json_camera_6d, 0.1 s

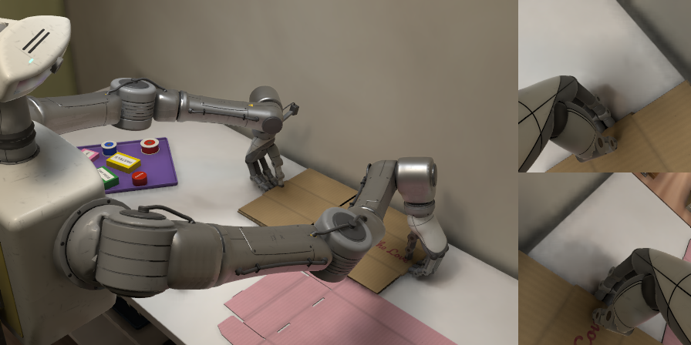R 355 199 1570, -29 61 73, 65 69 -32, 11, tips 16 38 134, 25 65 135, 7 65 135, -11 64 131. L 46 27 1819, 41 91 12, 59 -16 -79, 14, tips 16 -37 135, 25 -67 136, 6 -67 136, -11 -66 131. Base. Camera 1046, 1 -84 -55
{"right": {"position": [0.355, 0.199, 1.570], "rotation": [0.698, -0.385, 0.603, 0.653, 0.688, -0.316], "gripper": 0.011, "thumb": [0.016, 0.038, 0.134], "index": [0.025, 0.065, 0.135], "middle": [0.007, 0.065, 0.135], "ring": [-0.011, 0.064, 0.131]}, "left": {"position": [0.046, 0.027, 1.819], "rotation": [0.696, -0.392, 0.601, 0.592, -0.160, -0.790], "gripper": 0.014, "thumb": [0.016, -0.037, 0.135], "index": [0.025, -0.067, 0.136], "middle": [0.006, -0.067, 0.136], "ring": [-0.011, -0.066, 0.131]}, "base": [0.000, 0.000, 0.000]}

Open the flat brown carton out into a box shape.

{"right": {"position": [0.350, 0.190, 1.570], "rotation": [0.695, -0.390, 0.604, 0.644, 0.711, -0.283], "gripper": 0.009, "thumb": [0.016, 0.039, 0.133], "index": [0.025, 0.063, 0.135], "middle": [0.007, 0.063, 0.135], "ring": [-0.011, 0.064, 0.131]}, "left": {"position": [0.051, 0.030, 1.816], "rotation": [0.696, -0.388, 0.604, 0.546, -0.261, -0.796], "gripper": 0.013, "thumb": [0.016, -0.037, 0.135], "index": [0.025, -0.065, 0.136], "middle": [0.007, -0.066, 0.136], "ring": [-0.011, -0.066, 0.131]}, "base": [0.000, 0.000, 0.000]}
